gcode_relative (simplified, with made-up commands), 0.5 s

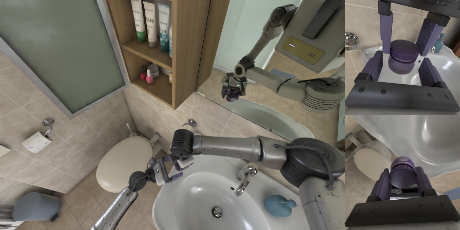R 445 15 197, 0 0 -100, -79 -62 0, 52. L 434 31 160, 51 -86 0, -86 -51 0, 76. Base. Head 10 52. Camera 234 13 789, 61 11 -79, 17 -98 0

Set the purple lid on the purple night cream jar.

T1 G91 G1 X-6.5 Y11.1 Z-1.5 A0.0 B0.0 C0.0 S42.0
